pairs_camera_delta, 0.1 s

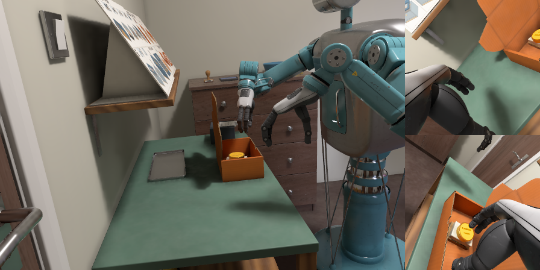R 163 -31 1152, 6 96 28, -37 28 -89, 61, tips 16 9 125, 21 85 125, 4 86 125. L 220 12 809, 7 96 27, 99 -3 -13, 82, tips 15 2 124, 21 -94 126, 4 -96 125. Base. Camera 1205, -9 -95 -28

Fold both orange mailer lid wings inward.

R: position x=-22 y=-18 z=+8 rotation rx=-1.1 ry=-8.7 rz=-0.5 grip=-14 thumb thumb_x=+0 thumb_y=+7 thumb_z=-1 index index_x=+0 index_y=-5 index_z=+0 middle middle_x=+0 middle_y=-3 middle_z=-1 | L: position x=-12 y=-4 z=+10 rotation rx=+0.5 ry=+8.0 rz=+3.9 grip=-18 thumb thumb_x=+0 thumb_y=-8 thumb_z=+0 index index_x=+0 index_y=+6 index_z=+0 middle middle_x=+0 middle_y=+7 middle_z=+0 | base forward=+0 left=+0 turn_left=+0.0
